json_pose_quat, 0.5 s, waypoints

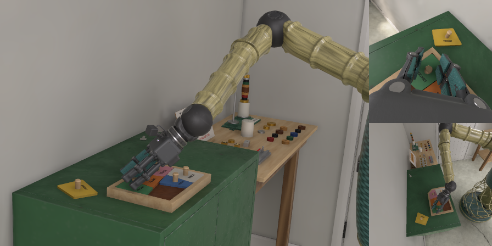R 772 77 958, 62 39 -68, 52 -85 0, 39. Base. Camera 163 1401 1512, 32 -91 -26, -94 -35 6
{"arm": {"position": [0.772, 0.077, 0.958], "rotation": [0.110, -0.882, -0.248, -0.384], "gripper": 0.039}, "base": [0.000, 0.000, 0.000]}

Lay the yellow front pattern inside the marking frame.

{"arm": {"position": [0.777, 0.076, 0.984], "rotation": [0.112, -0.880, -0.252, -0.385]}}
